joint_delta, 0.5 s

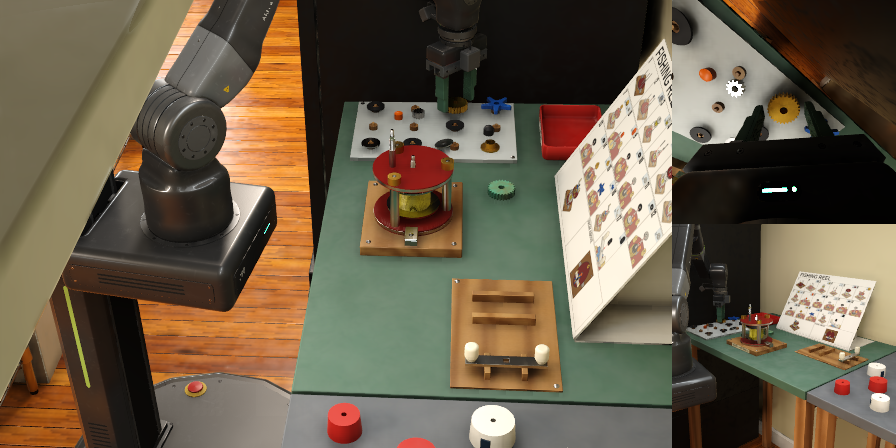R joints -56 49 76 0 56 92, 431 427 27, 0 -1 -100, 58 81 0, 57. Torso joints 464. Base. Camera 729 -1367 1041, -24 78 -58, 96 26 -4

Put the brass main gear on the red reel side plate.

R500504502500494495460 B500500500
